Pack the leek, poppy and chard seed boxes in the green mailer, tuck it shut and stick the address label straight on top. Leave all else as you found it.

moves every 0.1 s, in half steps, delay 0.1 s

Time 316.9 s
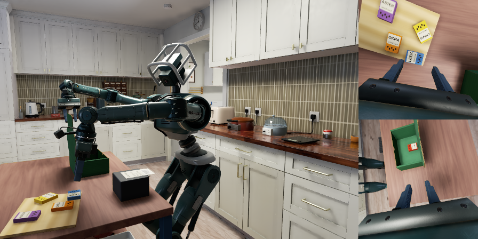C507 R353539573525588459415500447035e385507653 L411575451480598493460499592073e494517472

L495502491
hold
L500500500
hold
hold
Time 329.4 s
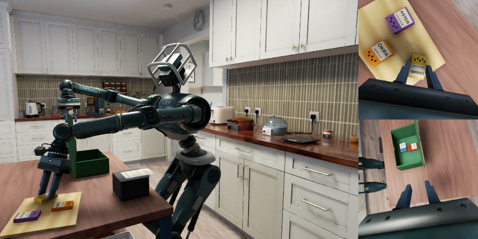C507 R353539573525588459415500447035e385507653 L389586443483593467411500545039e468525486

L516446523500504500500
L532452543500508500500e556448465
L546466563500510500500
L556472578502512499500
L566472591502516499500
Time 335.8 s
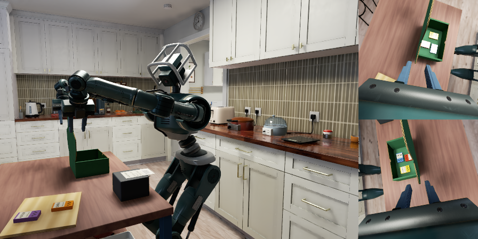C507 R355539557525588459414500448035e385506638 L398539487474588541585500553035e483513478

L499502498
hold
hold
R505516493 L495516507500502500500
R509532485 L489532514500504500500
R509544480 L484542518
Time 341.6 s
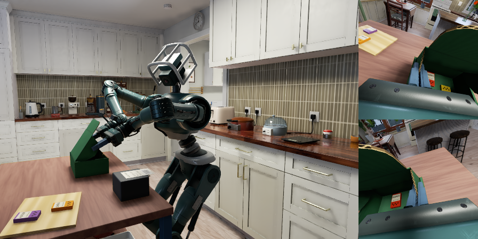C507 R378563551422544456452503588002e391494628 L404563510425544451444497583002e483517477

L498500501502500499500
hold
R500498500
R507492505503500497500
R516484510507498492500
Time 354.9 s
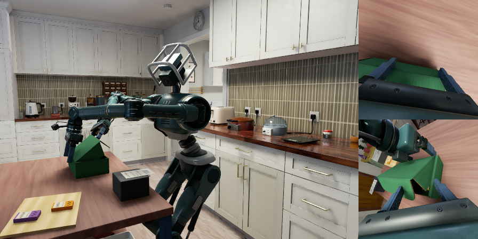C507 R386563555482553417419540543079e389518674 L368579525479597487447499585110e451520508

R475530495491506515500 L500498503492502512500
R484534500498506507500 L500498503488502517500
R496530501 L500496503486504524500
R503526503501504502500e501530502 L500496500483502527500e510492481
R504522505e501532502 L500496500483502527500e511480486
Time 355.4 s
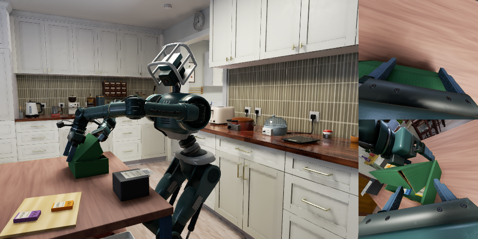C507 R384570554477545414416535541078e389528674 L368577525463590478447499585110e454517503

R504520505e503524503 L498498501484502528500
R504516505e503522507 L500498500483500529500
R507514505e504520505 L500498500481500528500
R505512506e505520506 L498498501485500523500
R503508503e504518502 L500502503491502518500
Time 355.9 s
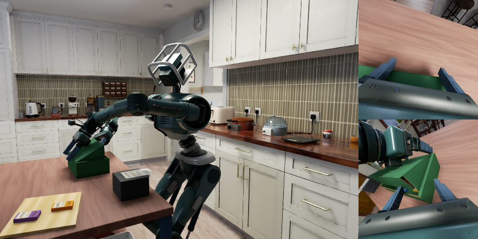C507 R386574556476546414416534542078e390534676 L367576524442574465448500585110e456513501

R500504503e503508503 L500502503493502511500
Re501504502
R497500500
hold
hold
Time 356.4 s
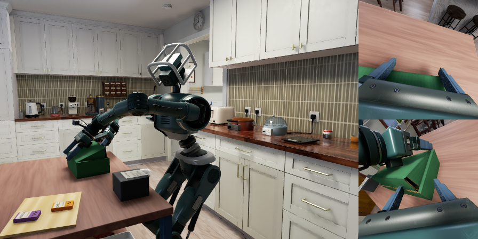C507 R387575556476546414416534542078e390535677 L367575525438569463448500585110e456513501

R498498501
R501496507
R505494516e511508520
R514490527e517508530
R516486533 L500504500498500504500
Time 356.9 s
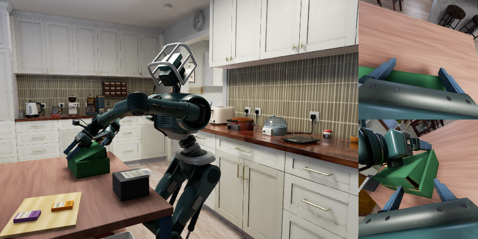C507 R389574560475546414416534542078e392536681 L367575525438569463448500586110e456513501

R512482531 L502502499497500505500
R503478526 L502502499492500509500
R495476519 L499502498489500514500
R493474516 L499502498488500517500
R490472516 L499500498488500517500
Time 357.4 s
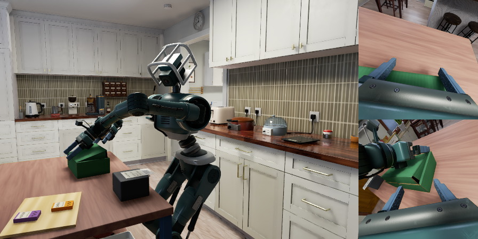C507 R389567567475546415416534543078e397532688 L367575525432560459448500586110e456514501

R489472514 L500500500487498519500
R489474514 L500500500487498519500
R489478512 L500500500489500514500e495502507
R493484508 L500500500492500512500
R495490504
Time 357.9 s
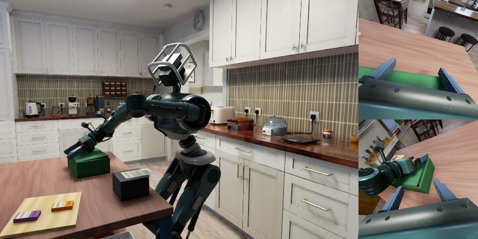C507 R387561570475546415416534543078e399528692 L367574525425546453448501585110e455515503

hold
R500500500
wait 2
L497492497
L495476497498500501500
L495450491500500503500
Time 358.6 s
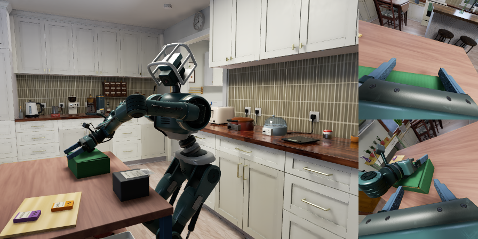C507 R387561570475546415416534543078e400528692 L367573524424545453448501585110e455514502

L499428486504500502460e521456485
L524434473513500503460e543456460
L561458461525500505460e570474428
R499498496500498500500 L590480445535498508460e598492405
R498498494498494501460 L603492442540498508460e620502403
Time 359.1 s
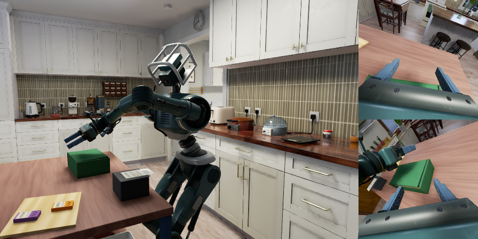C507 R387561570476546414416534542078e400528692 L375559517423549459448488584085e471506488

R493496485499484506460 L609496440540498508460e637512409
R487492472500472510460 L610496439540498508460e653520422
R486488467499466511460e479464471 L593498450536498507467e638524445
R485488471499470511460e482466471 L569500465527498504500e607520467
R484490477499474511460e484486474 L551498474518500503500
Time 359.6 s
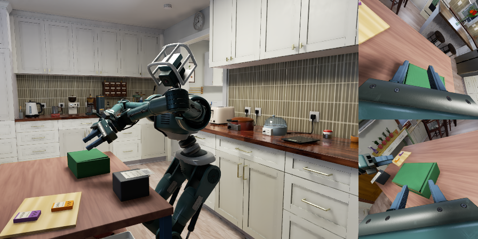C507 R384558564491544411407528523043e396522687 L403558503419554476448455573040e506511470

R488492476498476510462e484510474 L544500475517500505500
R490490475498474510500e484526477 L545500473518498503500
R486488467499464514500e478542461 L563500464524498504500
R479486458497452518500 L586498454531498506500
R478482451496444521500 L596500448535498505500
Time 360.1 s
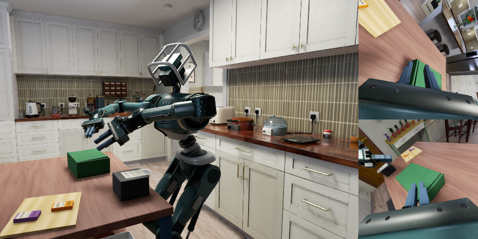C507 R380555556512543410402517495000e390530677 L418557495417554487450439561030e535518470

R477480449496442521500 L601502447536498507500
R479482458497450518500 L599502448538498508500
R485488471497464513500 L598504446536498507500
R491492482498478510500 L600506445536498507500e594560578
R492496491499488506500 L605506446539498507500e580566582
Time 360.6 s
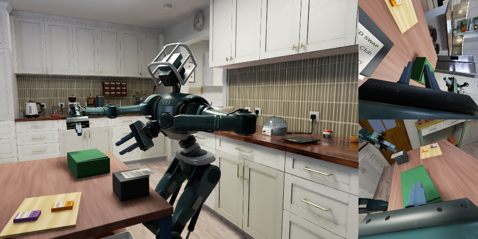C507 R375551545544544422412502452000e383533655 L445558481413550503454418535030e570535487

R496498495 L610504445540500508500e563566580
L611504443542500510500e540558568
R497502500501500502500 L610504445543500509500e526546554
L610504445542500507500e516534539
R500500500 L605504446539500507500e509520524
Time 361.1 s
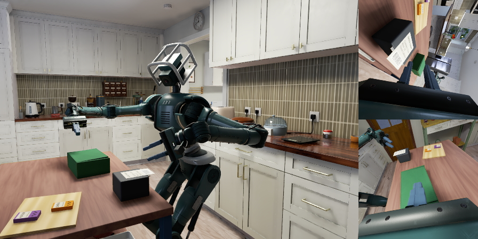C507 R374551544546546424414500449000e383533653 L475558466409537519462407500030e581550505

L581502460531500506500e503510510
L551502474520500502500
L524502485510500500500
L509500495
L502500499502502499500
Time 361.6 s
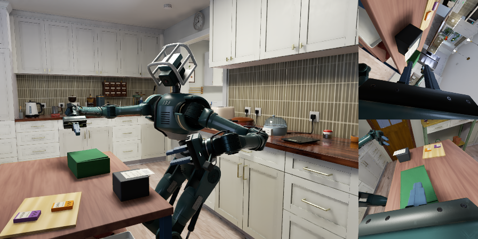C507 R374551544546546424414500449000e383533653 L491559457407528525467408480030e582551507

hold
L500502500500500500500
hold
hold
L495506504498500504500
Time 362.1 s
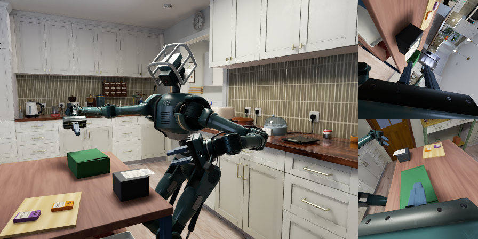C507 R374551544545546424414500449000e383533653 L491559457408528525466408480030e582551506

L491516508496500508500
L486530514493502513500
L480542519488502517500e492542519
L476548522488500520500e488550523
L474544521488502520500e486548521
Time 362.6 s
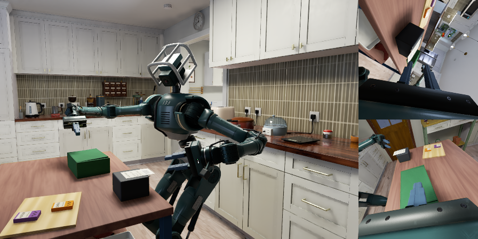C507 R374551544545546424414500449000e383533653 L487566461405519525477404487030e580559511

L470534520491502515500
L466522515496500508500
L466512512
L466506509
L472504507
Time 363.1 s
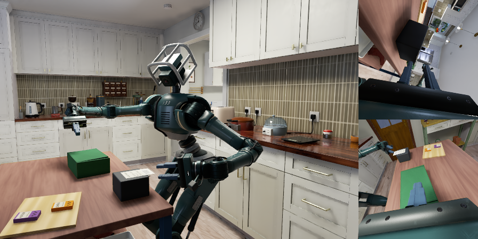C507 R374551544545546424414500449000e383533653 L478573465404511525487401492030e577565511

L481502505
L491500502
hold
hold
L500500500498500501470
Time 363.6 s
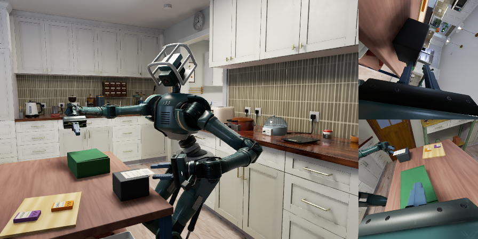C507 R374551544545546424414500449000e383533653 L475573466404511525487401492030e576565510

hold
L502500499500500500500
hold
L500500500
hold
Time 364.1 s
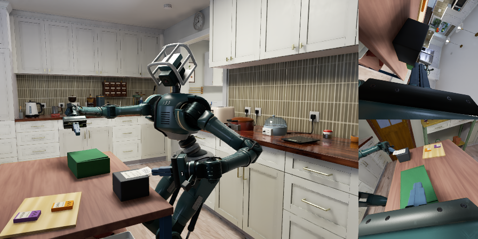C507 R374551544545546424414500449000e383533653 L475573466404511524487401492000e576565510

hold
hold
hold
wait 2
L497500500
hold
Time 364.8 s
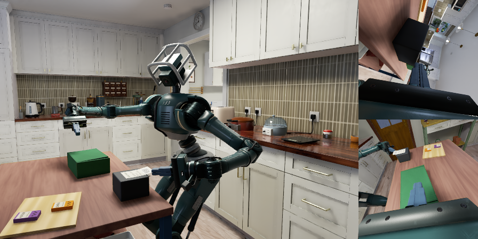C507 R374551544545546424414500449000e383533653 L475573466404511524487401492000e576565510

hold
Le502492496
Le510470487
L496500501e515452480
Le514446476
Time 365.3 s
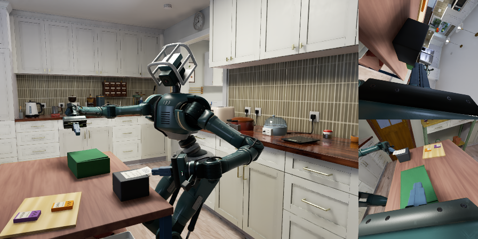C507 R374550544545546424414500449000e383533653 L475573466404511524487401492000e578559508

Le511446476
Le507448477
Le504452479
L498500501e501454479
L498500501500502500500e497456477
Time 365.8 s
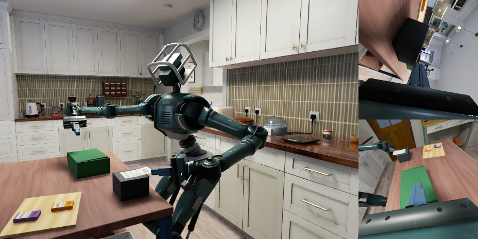C507 R374551544545546424414500449000e383533653 L474573466404511524487401492000e580545502

Le497452477
Le492458478
L497500503e492462481
Le488464479
L498494504
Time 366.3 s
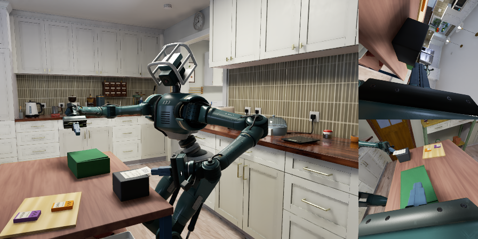C507 R374551544545546424414500449000e383533653 L475574466404511524487401492000e579534496

L502484506
L510472510
L519458510
L529448517
L539446525
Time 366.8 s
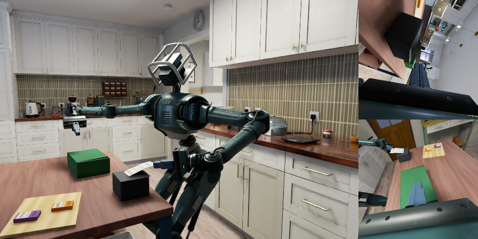C507 R374551544546546424414500449000e383533653 L478565469404511524487401492000e583531502

L521454535
L488466543502500499500
L452480549502498496500
L428488554502496496500
L417492557505498496500
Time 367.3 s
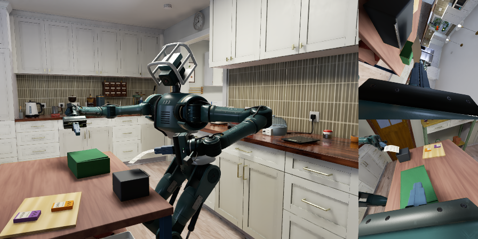C507 R374551544545546424414500449000e383533653 L472556481404513523484402491000e586527506

L413494558505498496500
L413494558503496495500
L414492556502496496500
L414492556503496495500
L414494556505496493500
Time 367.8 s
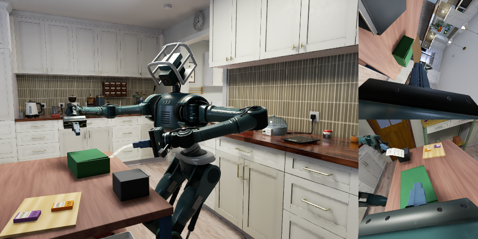C507 R374551544545546424414500449000e383533653 L448554497404517521480403487000e574527490

L414494556505498493500
L415492554505498493500
L414494556507496492500
Re502500499 L416494558507496489500e382522446
L414494556507496489500e375528457
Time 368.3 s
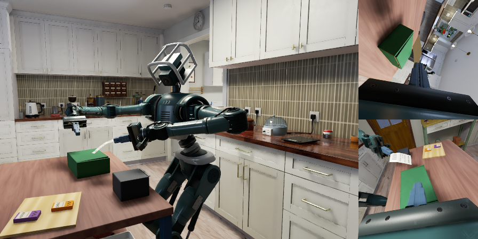C507 R374551544545546424414500449000e383533653 L425553512405524520473406482000e545529472

L414496556508496488500e367520469
L414492556508496491500e364506482
L417494557508496491500e368500493
L434496546505498491500e400504501
L457496530503500495500e434498507
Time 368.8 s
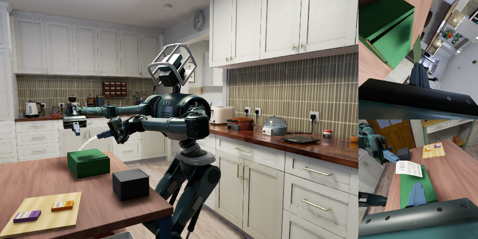C507 R374551544545546424414500449000e383533653 L403552527407532519464410475000e511532468

L479498515e468500505
L489500506502498499500
hold
L500500500500500500500
hold
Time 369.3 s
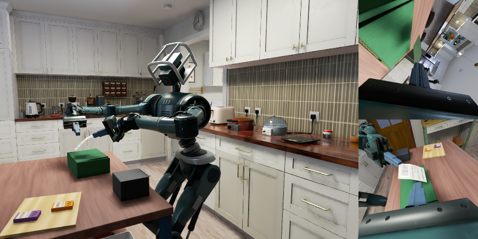C507 R374551544546546424414500449000e383533653 L400551529408533519463411474000e506532469

hold
hold
hold
L500504500501500502500
L500510500505498503500
